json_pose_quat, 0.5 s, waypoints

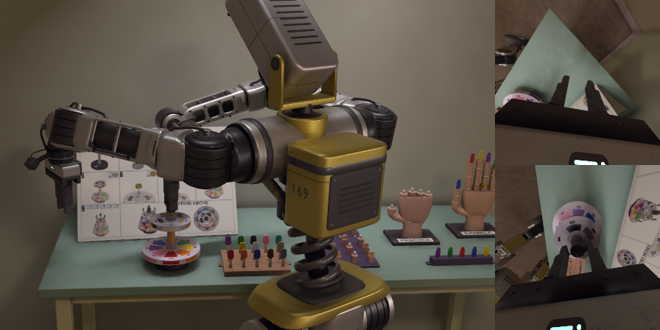R 425 83 169, 0 0 -100, 97 -23 0, 34. L 581 300 152, 0 0 -100, 100 3 0, 32. Base. Camera -931 851 774, 76 -57 -31, -59 -81 3
{"right": {"position": [0.425, 0.083, 0.169], "rotation": [0.002, 0.784, 0.621, -0.001], "gripper": 0.034}, "left": {"position": [0.581, 0.300, 0.152], "rotation": [0.001, 0.697, 0.717, -0.001], "gripper": 0.032}, "base": [0.000, 0.000, 0.000]}

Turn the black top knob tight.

{"right": {"position": [0.425, 0.083, 0.168], "rotation": [0.001, 0.311, 0.950, -0.001]}}
